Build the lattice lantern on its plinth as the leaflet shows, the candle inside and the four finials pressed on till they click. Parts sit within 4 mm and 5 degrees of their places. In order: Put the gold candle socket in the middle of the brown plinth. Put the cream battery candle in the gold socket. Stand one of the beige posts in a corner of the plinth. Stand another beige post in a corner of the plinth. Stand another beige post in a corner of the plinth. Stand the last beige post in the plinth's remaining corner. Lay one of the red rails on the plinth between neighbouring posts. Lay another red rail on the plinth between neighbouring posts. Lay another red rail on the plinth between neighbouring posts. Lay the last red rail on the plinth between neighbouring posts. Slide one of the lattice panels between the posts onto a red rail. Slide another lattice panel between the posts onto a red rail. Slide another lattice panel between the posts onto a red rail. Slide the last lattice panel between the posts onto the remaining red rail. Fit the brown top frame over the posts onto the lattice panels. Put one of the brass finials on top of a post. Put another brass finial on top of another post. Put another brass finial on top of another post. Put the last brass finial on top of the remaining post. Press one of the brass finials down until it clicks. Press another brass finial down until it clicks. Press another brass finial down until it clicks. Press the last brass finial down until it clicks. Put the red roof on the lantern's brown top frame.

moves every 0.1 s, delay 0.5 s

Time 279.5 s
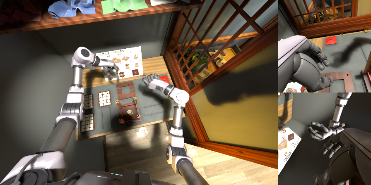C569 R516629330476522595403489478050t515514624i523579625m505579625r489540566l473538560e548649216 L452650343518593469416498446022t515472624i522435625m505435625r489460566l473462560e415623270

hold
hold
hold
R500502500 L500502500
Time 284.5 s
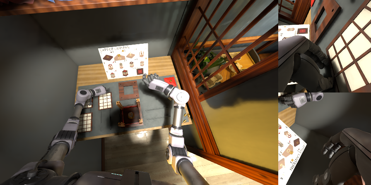C569 R519628328476522595403489478050t515514624i523579625m505579625r489540566l473538560e551647218 L420709331494591542405507470028t515475624i522431625m505431625r489460566l473462560e405638234

L505500459
L506501460
L507501459
L506500459
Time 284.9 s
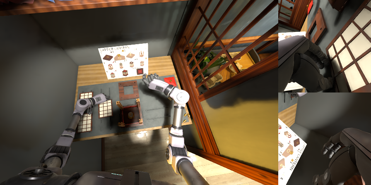C569 R519628328476522595403489478050t515514624i523579625m505579625r489540566l473538560e551647218 L423709313494591542405507469028t515475624i522431625m505431625r489460566l473462560e400638215

L505500462
L504500466
L504500474
L503500481
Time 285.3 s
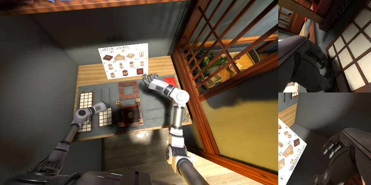C569 R519628328476522595403489478050t515514624i523579625m505579625r489540566l473538560e551647218 L425709294494591542405508470028t515475624i522431625m505431625r489460566l473462560e396634199

L501495490
L500490495499499499500
L501486496496498495500
L503485492492496489500
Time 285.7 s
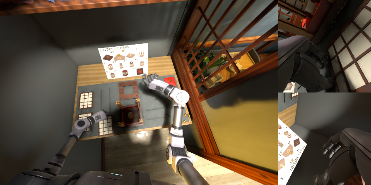C569 R519628328476522595403489478050t515514624i523579625m505579625r489540566l473538560e551647218 L428709278495591542405508470028t515475624i522431625m505431625r489460566l473462560e394629185

L504490485487492482500
L506496478483489476500
L506501473480487473500
L505502471480486471500
